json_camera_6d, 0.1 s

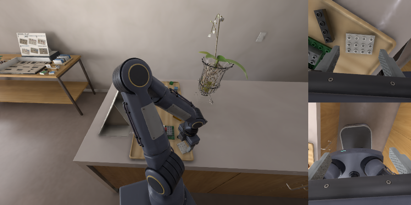R 404 210 116, 0 72 70, 24 67 -70, 110. L 169 225 655, 0 72 70, 40 64 -66, 74. Base. Head 76 44. Camera 678, 0 -72 -70
{"right": {"position": [0.404, 0.210, 0.116], "rotation": [0.970, -0.168, 0.175, 0.242, 0.674, -0.697], "gripper": 0.110}, "left": {"position": [0.169, 0.225, 0.655], "rotation": [0.917, -0.276, 0.288, 0.399, 0.638, -0.658], "gripper": 0.074}, "base": [0.000, 0.000, 0.000], "head": [1.326, 0.769]}

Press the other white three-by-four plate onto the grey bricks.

{"right": {"position": [0.404, 0.210, 0.117], "rotation": [0.970, -0.168, 0.174, 0.242, 0.675, -0.697], "gripper": 0.110}, "left": {"position": [0.169, 0.224, 0.655], "rotation": [0.915, -0.280, 0.289, 0.403, 0.635, -0.659], "gripper": 0.074}, "base": [0.000, 0.000, 0.000], "head": [1.326, 0.769]}
